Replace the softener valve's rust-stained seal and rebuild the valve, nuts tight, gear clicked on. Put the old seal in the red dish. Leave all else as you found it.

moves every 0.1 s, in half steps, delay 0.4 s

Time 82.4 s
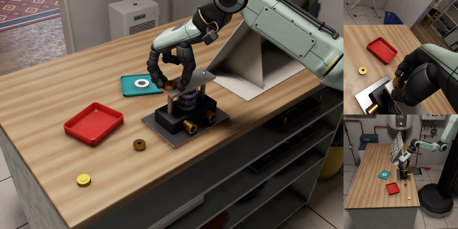C538 R503620435501600499412501547031t519531648i531581650m508581650r487548580e603585385

R498498500500568498500
R498500500500572500500
R498500502502576500500
R500498502500578498500t500502500i500497500m500497500
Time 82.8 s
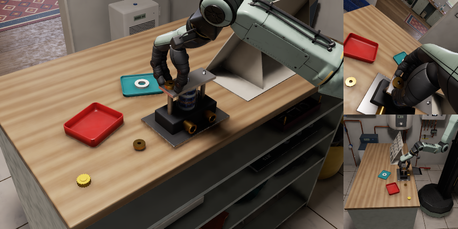C538 R503620435500600499445501584031t519531648i531581650m508581650r487548580e601585382

R500498500500580498500t500506500i500495500m500493500
R498498500500576498500t500509500i500495500m500495500
R498498502500558498500t501498500i500495500m500495500
R500498502500532498500i500495500m499500500
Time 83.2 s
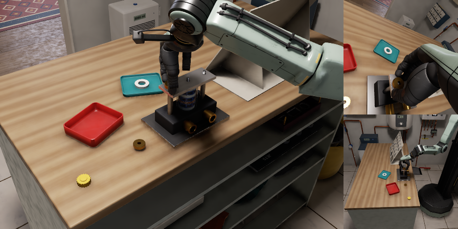C538 R503620435499600499498501600031t519531648i531581650m508581650r487548580e591582382

R500498500498502498500t502509498i499497499m499496498r500500499
R500498500498472500500t502522494i498493497m499491496r500500497
R500498498500442500500t502524494i498491497m500490496r500500496
R502498500500424500500t502524493i498490497m500489496r500500496
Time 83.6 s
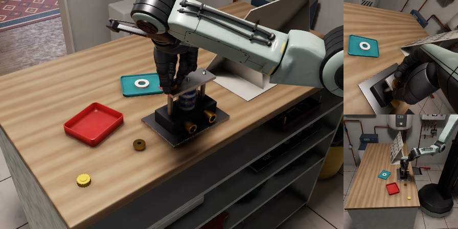C538 R503620435499600500545500589024t519533649i531575650m508576650r487548580e577575384

R502498500500418502500t502526491i498488495m500488495r500500497
R502500502500420502500t502528490i498486495m500486494r500500497
R502500502502424502500r500500497
R502498502502428502500t501528490r500501497
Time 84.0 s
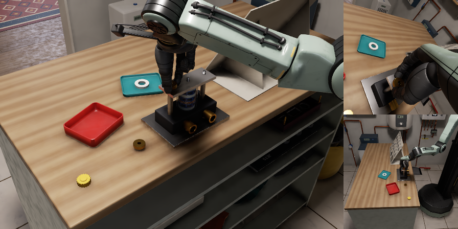C538 R503620435501600499518501598020t520536648i531575650m508575649r487549576e581577383

R500498500500430502500r500501497
R500498502500432502500
R500498502500434502500r500501497
R500498502500436502500
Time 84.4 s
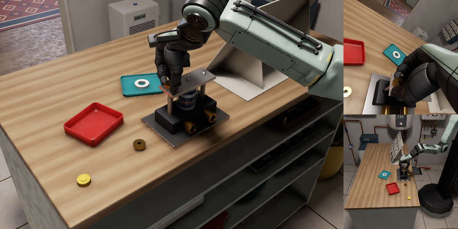C538 R503620435501600499467501594019t521536648i531574649m508574649r487549573e596583382

R500498502500436502500
R500498502500436502500r499502499
R500498500500436502500
R500500500500434500500
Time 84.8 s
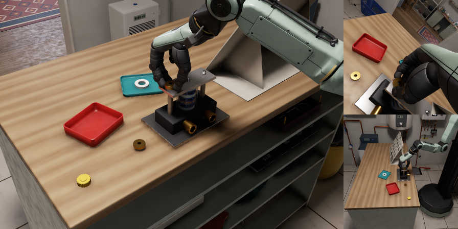C538 R503620435501600499424501565019t520537648i531574649m508575649r487550569e603585383

R500500502500430500500
R500498502498428500500
R500500500498426500500
R500500500498422500500
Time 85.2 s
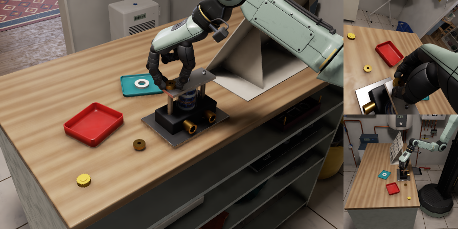C538 R503620435501600500401501516019t520537648i531574649m508575649r486552567e602585387

R500500500498418500500
R500500500498416500500
R500498500498422500500t501517495i498492498m499492497
R500498500498442500500t500503500i500499500m500498500
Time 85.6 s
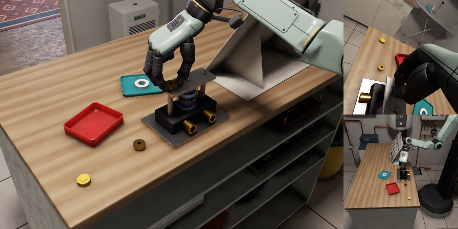C538 R503620435501600501408501462019t520537648i531574649m508575649r486552567e595580396

R500498500500472498500t500499500i500501500m500501500
R500500500500504498500
R500500500500532500500t499500499i500500499m500501499
R502500500500562500500t500500499i500501500
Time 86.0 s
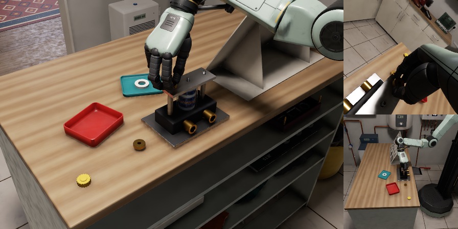C538 R503620435500600500445500416019t520536648i531574650m508575649r486552567e583571408

R500500500500580500500t500497500i500504500m500504500
R500500500500584500500t500496500
R500500498500582500500i500503499
R500500498502578502500t500499500i500501500r500498503
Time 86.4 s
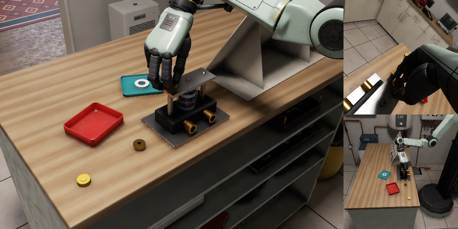C538 R503620435501600500437501422024t519534648i532576649m508577649r486552567e582571408

R500500500502574502500r501497507
R500500500502570500500i499501501r501497508
R500500500502568500500r500498507
R500500500502566500500r500499505
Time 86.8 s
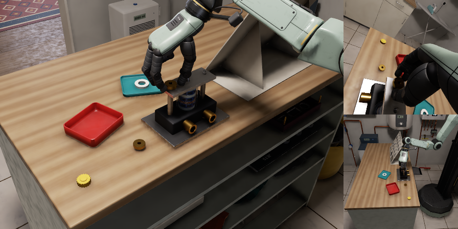C538 R503620435501600499403501474031t519531648i531580649m508581650r486552567e594580397

R500500500502564500500
R500502500502562498500r500500502
R498502500502564498500
R498500500502564500500
